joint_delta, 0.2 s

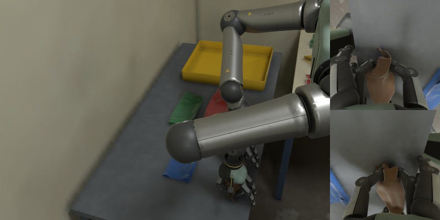R joints 78 14 -120 113 -63 -23 4, 333 -49 20, 0 0 -100, -100 -3 0, 1, tips 0 -4 145, 23 77 145, 0 15 146, -23 85 143. L joints 79 25 -124 120 -60 -27 2, 318 119 16, 0 0 -100, 100 3 0, 0, tips 0 7 142, 23 -78 145, 0 -10 143, -23 -78 145. Torso joints 822. Base. Camera 210 908 998, 30 -73 -61, -94 -33 -7

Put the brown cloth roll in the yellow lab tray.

R500500500499500500501499t500529480i500500500m500457471r500504497 L500500501498501501499500t500476486i500500500m500533479r500499500 B500500500
